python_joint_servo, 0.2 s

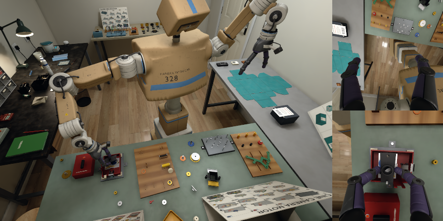R joints 86 90 -115 95 -55 14 106, 241 -511 72, 6 30 -95, 98 -20 0, 31, tips 0 -24 146, 0 23 147. L joints 165 28 -129 105 -84 60 -123, 298 281 478, 0 0 -100, 0 -100 0, 126, tips 0 75 146, 0 -74 147. Torso joints 587. Base. Camera 760 -382 888, -65 28 -71, 40 92 -1
right.servo_j([1.496, 1.575, -2.008, 1.660, -0.966, 0.252, 1.857])
right.gripper.move(0.031)
right.move_thumb(0.000, -0.024, 0.146)
right.move_index(0.000, 0.023, 0.147)
left.servo_j([2.879, 0.488, -2.256, 1.837, -1.468, 1.055, -2.151])
left.gripper.move(0.126)
left.move_thumb(0.000, 0.075, 0.146)
left.move_index(0.000, -0.074, 0.147)
torso.move(0.587)
base.move(0.000, 0.000, 0.000)

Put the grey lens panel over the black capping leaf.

right.gripper.move(0.015)
right.move_thumb(0.000, -0.016, 0.144)
right.move_index(0.000, 0.010, 0.143)
